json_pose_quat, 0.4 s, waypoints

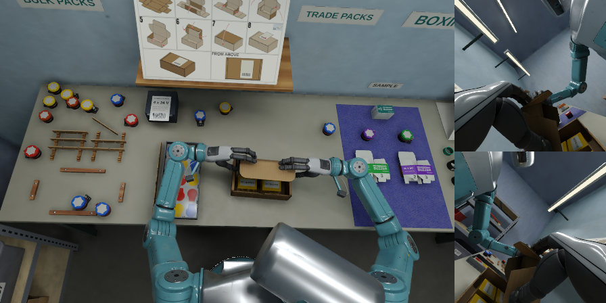R 462 -94 158, 3 82 -58, 4 58 82, 84, tips 15 -2 124, 21 97 125, 4 97 125. L 483 61 163, -11 -82 -55, -6 56 -83, 81, tips 15 2 124, 22 -94 125, 4 -94 125. Base. Camera 120 161 1095, 40 -4 -92, 1 -100 5
{"right": {"position": [0.462, -0.094, 0.158], "rotation": [0.002, 0.024, 0.887, 0.460], "gripper": 0.084, "thumb": [0.015, -0.002, 0.124], "index": [0.021, 0.097, 0.125], "middle": [0.004, 0.097, 0.125]}, "left": {"position": [0.483, 0.061, 0.163], "rotation": [0.064, -0.001, -0.881, 0.468], "gripper": 0.081, "thumb": [0.015, 0.002, 0.124], "index": [0.022, -0.094, 0.125], "middle": [0.004, -0.094, 0.125]}, "base": [0.000, 0.000, 0.000]}

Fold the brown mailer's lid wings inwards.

{"right": {"position": [0.442, -0.090, 0.138], "rotation": [0.073, -0.058, 0.925, 0.369], "gripper": 0.092, "thumb": [0.015, -0.007, 0.124], "index": [0.021, 0.100, 0.126], "middle": [0.005, 0.100, 0.126]}, "left": {"position": [0.457, 0.060, 0.143], "rotation": [-0.028, -0.101, -0.911, 0.399], "gripper": 0.085, "thumb": [0.014, 0.004, 0.125], "index": [0.022, -0.097, 0.125], "middle": [0.004, -0.097, 0.125]}}
